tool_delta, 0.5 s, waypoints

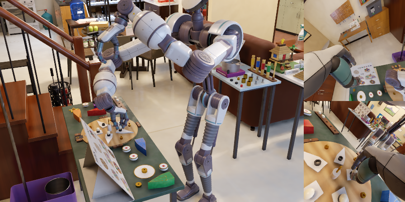R -239 967 1659, -1 100 -1, 70 1 72, 13, tips 22 42 153, 30 75 155, 5 75 155. L -227 448 1441, 0 100 1, 77 -1 64, 50, tips 22 -23 153, 30 -93 155, 6 -93 154. Camera 1819, -1 43 90, 100 3 0

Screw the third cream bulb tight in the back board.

R501503502500500608487t501511497i500490498m500494498 L500500500500500500501t500501501i500499500m500500501
